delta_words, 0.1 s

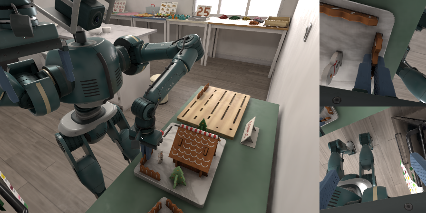R -259 180 363, 0 100 0, -64 0 -77, 110. L -56 530 469, 0 100 -1, -88 0 48, 6. Base. Camera 573, -1 55 83, 100 1 0

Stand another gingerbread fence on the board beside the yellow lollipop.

R right 0 L down 1 open 15 B500500500
